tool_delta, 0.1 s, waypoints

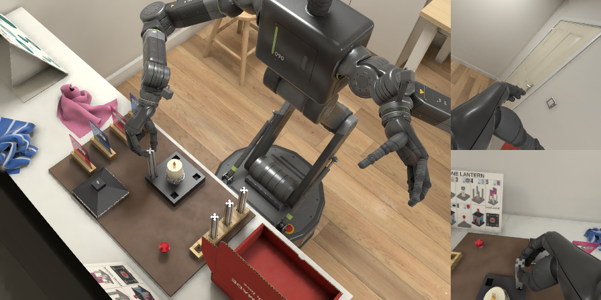R -161 1231 792, 30 84 -45, -82 -1 -57, 12, tips 14 31 124, 23 58 125, 7 58 125, -10 42 56, -21 39 55. L 370 832 482, -60 19 -77, -79 -4 61, 96, tips 15 12 123, 21 -106 124, 4 -106 125, -13 -107 122, -28 -104 102. Base. Camera 2205, 5 84 55, 100 -5 0

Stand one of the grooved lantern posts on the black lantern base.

R496500505501501499489t502514496i499492498m500495498r500500500l501500500 L500500500500500500500 B500500500
